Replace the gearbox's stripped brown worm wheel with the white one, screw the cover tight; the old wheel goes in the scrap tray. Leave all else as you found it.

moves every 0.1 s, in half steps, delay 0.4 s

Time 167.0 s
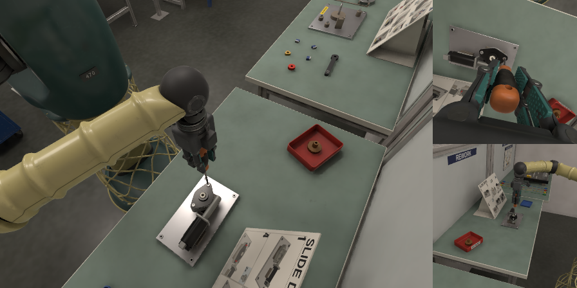C556 R483638330500600500562500579030e378592273

R500506502500600500500
R500506502502600500500e500502500
R500506502502602500500
R502506502502600500500
R502506502502600502500e500496500
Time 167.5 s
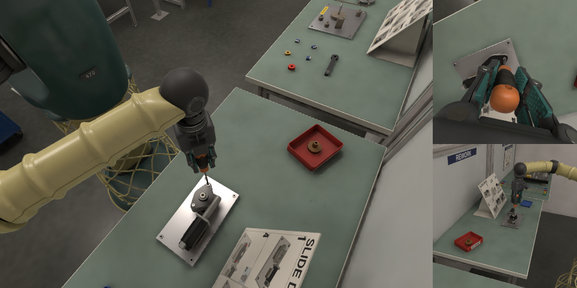C556 R483638330500600500600500509030e377591273

R500506502502602502500
R500506500502602500500e500500500
R500506500502602500500
R500506502502602500500e500500500
R500506502502602502500
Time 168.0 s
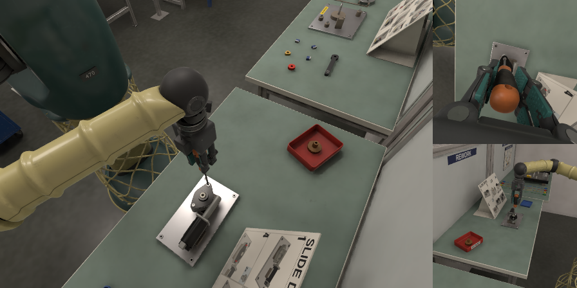C556 R483638330501600499564499423030e377589273

R500506502504600501500
R500506500504602501500e498498500
R500506502502602500500
R502506502502602500500e500498500
R502506502502602500500
